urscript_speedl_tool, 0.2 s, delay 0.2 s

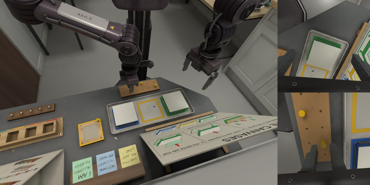R -27 558 411, 0 100 0, 27 0 -96, 23. L 247 445 385, 0 100 0, 51 0 -86, 110. Base. Camera 1415, 2 83 56, 100 -2 0

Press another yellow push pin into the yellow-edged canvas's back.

speedl(in_tool([-0.004, 0.000, 0.059, 0.00, 0.00, 0.00]), a=5) # right
rq_move(201) # right
speedl(in_tool([0.000, 0.000, 0.000, 0.00, 0.00, 0.00]), a=5) # left
rq_move(0) # left
set_base([0.000, 0.000, 0.00])
